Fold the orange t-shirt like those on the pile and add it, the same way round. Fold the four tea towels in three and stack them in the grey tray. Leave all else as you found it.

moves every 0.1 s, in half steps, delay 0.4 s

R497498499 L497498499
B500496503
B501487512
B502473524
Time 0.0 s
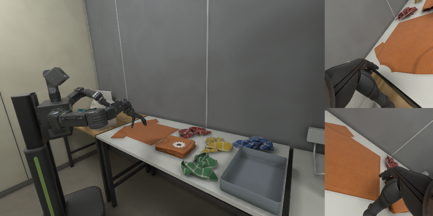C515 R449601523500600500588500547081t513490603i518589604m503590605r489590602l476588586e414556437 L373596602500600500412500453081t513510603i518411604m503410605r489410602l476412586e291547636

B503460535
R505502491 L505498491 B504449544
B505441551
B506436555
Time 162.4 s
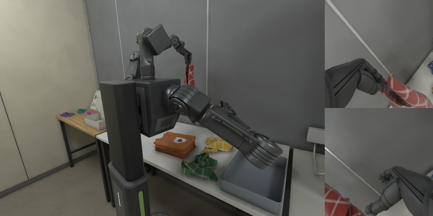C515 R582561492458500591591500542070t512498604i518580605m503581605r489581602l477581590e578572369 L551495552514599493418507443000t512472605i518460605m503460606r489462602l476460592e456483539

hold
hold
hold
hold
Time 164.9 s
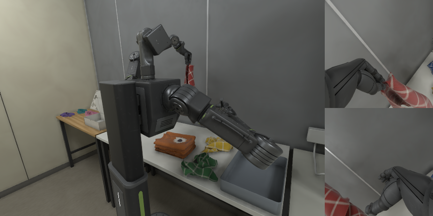C515 R582561492458500591591500542070t512498604i518580605m503581605r489581602l477581590e578572369 L551495552514599493418507443000t512472605i518460605m503460606r489462602l476460592e456483539

R504494500500482500500 L497488477512538497500
R504492500500482500500 L496488476512538497500
R506492499500482500500 L497488473514538496500
R506490499500482500500 L496486471514536496500
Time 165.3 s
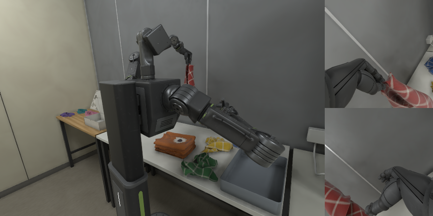C515 R583560493452500588588500548070t512498604i518580605m503581605r489581602l477581590e580569369 L550494550514599496411511456000t512472605i518460605m503460606r489462602l476460592e455485540

R506490499500482500500 L495488469514536498500
R504488500500482500500 L495486469513536499500e503502501
R504490500500482500500 L497486469512538497500e504502500
R506490499500484500500 L497486469512538497500
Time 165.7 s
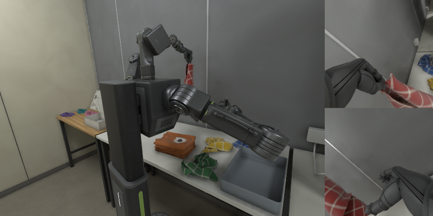C515 R583560493445500583583500555070t512498604i518580605m503581605r489581602l477581590e583565369 L550493547515599500404514474000t512470605i518460605m503460606r489462602l476460592e454486541

R507490501499484498500 L496488467514538496500
R507488501499482498500 L494490468514538496500
R505488502500482500500 L495492469514538496500
R507488501500482500500 L496492471512536497500
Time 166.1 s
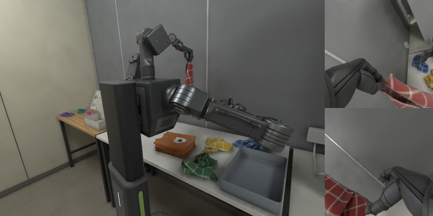C515 R584558493436500577577500564070t512498604i518580605m503581605r489581602l477581590e587558370 L550491543516599504401517495000t512470605i518460605m503460606r489462602l476460592e454487541

R505488502500482500500 L496494471511536495500
R507488501499482498500 L494494472509536491500
R505488502500482500500e513470520 L493496470509536490500
R505488502500484500500e513466520 L493496470508536488500
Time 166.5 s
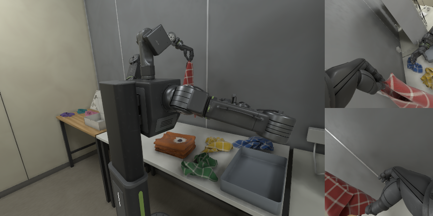C515 R585557493429500571571500571070t512498604i518580605m503581605r489581602l477581590e590552372 L550490538519598508403518517000t512470605i518460605m503460606r489462602l476460592e455488542

R505488502500484500500 L493496470506536489500
R505490502499484498500 L495496469506536489500
R507490501499482498500 L495498469506536489500e505512506
R504490500499482498500e510476528 L495498469508536488500
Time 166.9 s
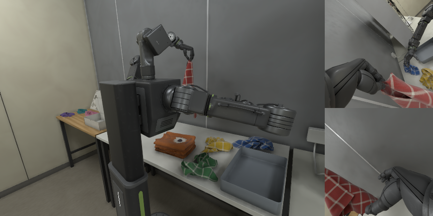C515 R586555493422500562562500578070t512498604i518580605m503581605r489581602l477581590e592546376 L550489533526596509411521539000t512470605i518460605m503459606r489462602l476460592e456491543

R504490500500482500500e510478526 L493498470508536488500
R503490501500482500500 L494498472508536488500
R503492503500482500500 L494498472508536488500
R503490503500482500500 L496498476506536489500
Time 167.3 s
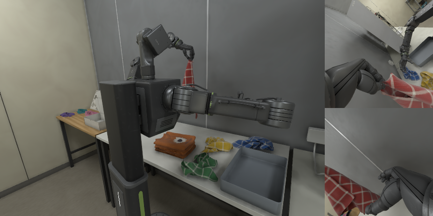C515 R588553494416500555555500584070t512498604i518580605m503581605r489581602l477581590e594542379 L550488528534594506422524557000t512470605i518460605m503459606r489462602l476460592e456493545

R503492503500484500500 L497498477508536488500
R503492501500484500500 L496498480506536489500
R501494502500482500500 L496498482508536488500
R500494500500484500500 L495500485507534490500
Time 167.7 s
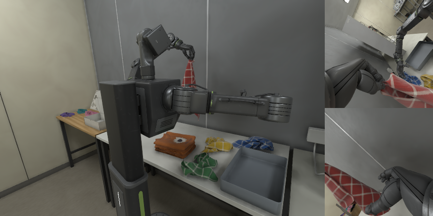C515 R588552494411500546546500589070t512498604i518580605m503581605r489581602l477581590e595539383 L550488524541591503436526573000t512470605i518460605m503459606r489462602l476460592e458495546

R500496500500488500500 L495498489505526491500
hold
hold
hold
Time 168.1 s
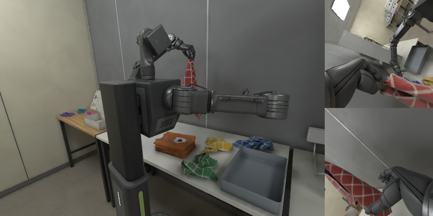C515 R589551494407500537537500593070t512498604i518580605m503581605r489581602l477581590e596538387 L549488521547588498454526585000t512470605i518460605m503459606r489462602l476460592e461498547

hold
hold
hold
hold
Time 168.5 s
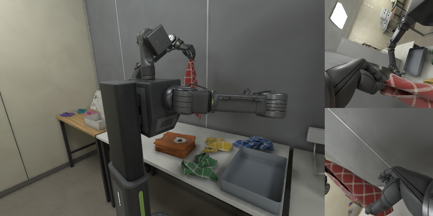C515 R589551494406500535535500594070t512498604i518580605m503581605r489581602l477581590e596538388 L549488520549587496460526588000t512470605i518460605m503459606r489462602l476460592e462499547

R497500499
hold
hold
R487496499500508500500t500503500i500498500m500498500r500497500l500498501
R476496500500516500500t500508500i500492500m500492500r500492500l500493502
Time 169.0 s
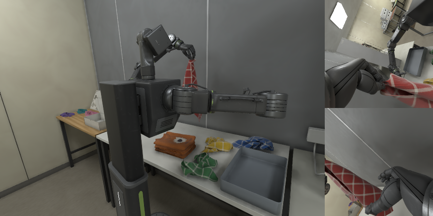C515 R589551494406500535535500594070t512498604i518580605m503581605r489581602l477581590e596538388 L549488520548587496460526588000t512470605i518460605m503459606r489462602l476460592e462499547

R463494501500524500500t500512500i500488500m500488500r500488500l500489502
R452492501500528500500t500512500i500489500m500488500r500488500l500492501
R444490503500528500500t500501500i500500499m500499500r500495500
R439488505500528500500t500507500i500497500m500498500r500495500l500496500
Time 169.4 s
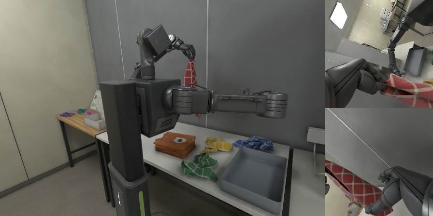C515 R588551494407500537537500593067t513500604i518579605m503580605r489579602l477580590e596538388 L549488520548587496460526588000t512470605i518460605m503459606r489462602l476460592e462499547

R433490506500528500500t500501500m500497500r500498500l500498500
R429490508500528500500t500504500i500495500m500495500r500497500l500497500
R428490506500528500500i500499500m500499500
R428490506499528498500t501511498i500495499m500498499
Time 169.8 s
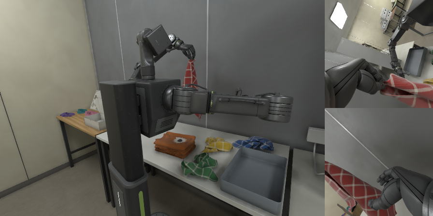C515 R581550495413500550550500587048t513509605i518570605m503570605r489568602l477570592e595539382 L549488520548587496460526588000t512470605i518460605m503459606r489462602l476460592e462499547

R428490506499528498500t500501500i500498500m500498500
R432490504500528500500t500504500i500497500m500497500
R438490503500528500500t500497501i500500501
R444490503500528500500t500498500
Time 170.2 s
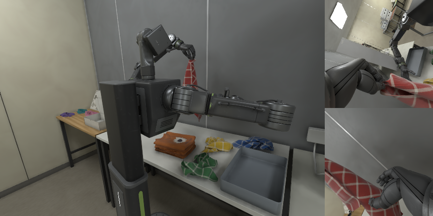C515 R571548497422500563563500578040t513513605i518566605m503566605r489565602l477566592e593544377 L549488520548587496460526588000t512470605i518460605m503459606r489462602l476460592e462499547

R453492503502528499500
R463494501503528501500m500501500
R476494500
hold
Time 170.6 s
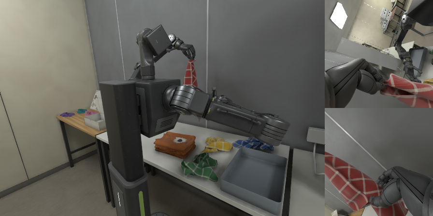C515 R560547498433501574574500567034t513517605i517563605m503563605r489565602l477566592e590557378 L549488520548587496460526588000t512470605i518460605m503459606r489462602l476460592e462499547

R493498499500504500500
hold
hold
hold
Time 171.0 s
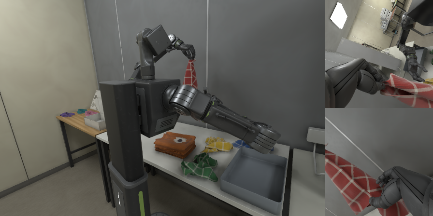C515 R555546499444500583583500556036t513515604i517563606m503564605r489565602l477566592e586567382 L549488520548587496460526588000t512470605i518460605m503459606r489462602l476460592e462499547

hold
R493500503500506500500
R487502510500512500500
R480502518500518500500e485534546
R475502522500520500500e481538556
R472502526500522500500e479542562
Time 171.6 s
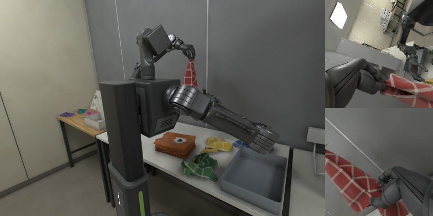C515 R555546499445500583583500555036t513515604i517563606m503564605r489565602l477566592e586568384 L549488520548587496460526588000t512470605i518460605m503459606r489462602l476460592e462499547

R472502526500520500500e476540563
R474502525500514500500e480532557
R478502525e484522547
R482502523e489514540
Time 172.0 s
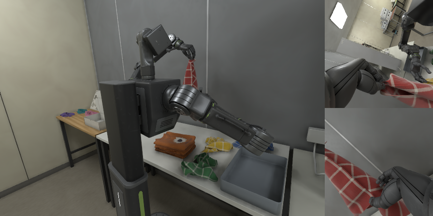C515 R553547501451501587587500549036t513515604i517563606m503564605r489565602l477566592e584572389 L549488520548587496460526588000t512470605i518460605m503459606r489462602l476460592e462498547

R484500523e491510535
R487500521e493506529
R489498520e494504525
R490498517e495502522
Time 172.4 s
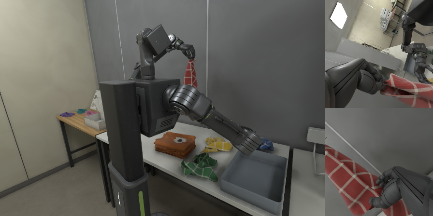C515 R549547506459501591591500541036t513515604i517563606m503564605r489565602l477566592e580578400 L549488520548587496460526588000t512470605i518460605m503459606r489462602l476460592e462499547

R491500515e496502519
R488500512e494504520
R488498512e494504520
R485498511e492504521
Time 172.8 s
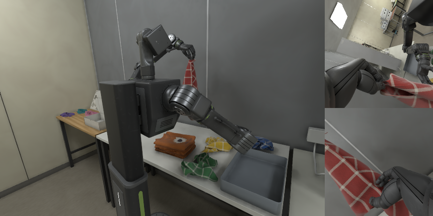C515 R547547510459501591591500541036t513515604i517563606m503564605r489565602l477566592e579579403 L549488520548587496460526588000t512470605i518460605m503459606r489462602l476460592e462499547

R483498512e492504521
R484498509e493504518
R486498508e494504516
Re496502511
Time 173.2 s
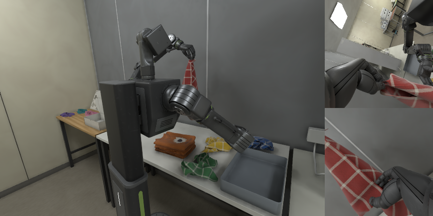C515 R545547513459501591591500541036t513515604i517563606m503564605r489565602l477566592e578580407 L549488520548587496460526588000t512470605i518460605m503459606r489462602l476460592e462498547

hold
hold
hold
hold
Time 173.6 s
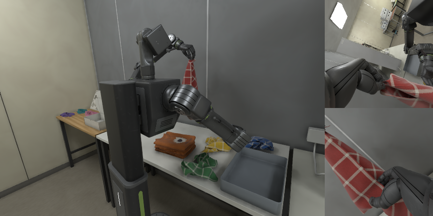C515 R543547515459501591591500541036t513515604i517563606m503564605r489565602l477566592e577580410 L549488520548587496460526588000t512470605i518460605m503459606r489462602l476460592e462498547

hold
R498500496
hold
hold
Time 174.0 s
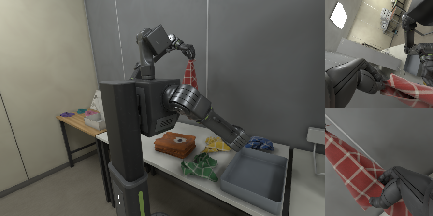C515 R543547515459501591591500541036t513515604i517563606m503564605r489565602l477566592e576581410 L549488520548587496460526588000t512470605i518460605m503459606r489462602l476460592e462498547

hold
hold
hold
hold
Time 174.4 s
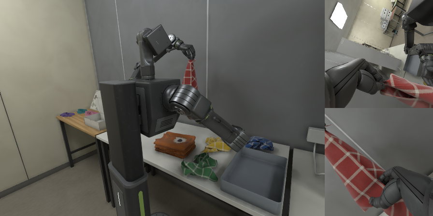C515 R542547515459501591591500541036t513515604i517563606m503564605r489565602l477566592e576581410 L549488520548587496460526588000t512470605i518460605m503459606r489462602l476460592e462498547

hold
hold
hold
hold
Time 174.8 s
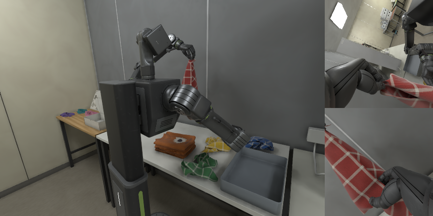C515 R542547515459501591591500541036t513515604i517563606m503564605r489565602l477566592e576581410 L549488520548587496460526588000t512470605i518460605m503459606r489462602l476460592e462498547

hold
R501500497t500501500i500497500m500499500r500499500l500499500
R503500497t500505500i500494500m500495500r500495500l500495500
Ri500493499
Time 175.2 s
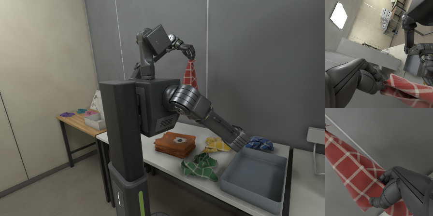C515 R542547515459501591591500541036t513515604i517563606m503564605r489565602l477566592e576581410 L549488520548587496460526588000t512470605i518460605m503459606r489462602l476460592e462498547

R503500497t500504500i500493499m500495500r500495500l500495500
R503502497t500504500i500494500m500495500r500495500l500495500
R504502498m500495500r500495500l500495500
R504502498t500504500i500496500m500495500r500495500l500495500
R504502498t500504500i500494500m500495500r500495500l500495500
R503502497t500504500m500495500r500495500l500495500
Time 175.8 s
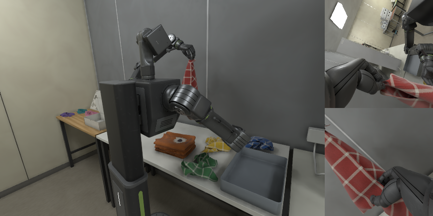C515 R543548515459501591591500541025t513520604i517555605m503559605r489559602l477561592e576581410 L549488520548587496460526588000t512470605i518460605m503459606r489462602l476460592e462498547

R503500497t500504500i500495500m500495500r500495500l500495500
R503500497t500504500i500494500m500495500r500495500l500495500
Rt500504500i500494500m500495500r500495500l500495500
Rt500504500i500493499m500495500r500495500l500495500
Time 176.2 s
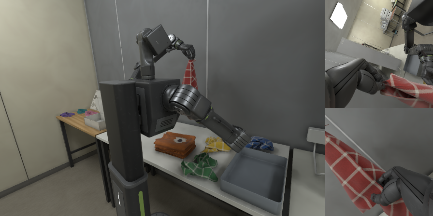C515 R544548515459501591591500541014t513524604i517549606m503552605r489553602l477554592e577581409 L549488520548587496460526588000t512470605i518460605m503459606r489462602l476460592e462498547

Rt500505500i500494498m500495500r500495500l500495500
Rt500505500m500494500r500495500l500495500
Rt500506500m500494500r500494500l500495500
Rt500504499i500499500m500498499l500496500
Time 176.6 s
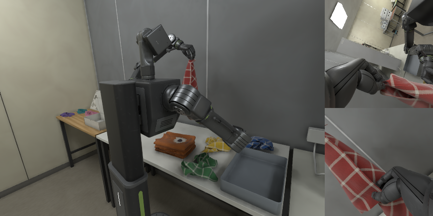C515 R544548515459501591591500541005t513528604i518544606m503547606r489547602l477549592e577581409 L549488520548587496460526588000t512470605i518460605m503459606r489462602l476460592e462498547

Rt501516495i499492497m500495497l500497500
Rt502527488i498485493m501492495
Rt504533483i497481491m501490494
hold
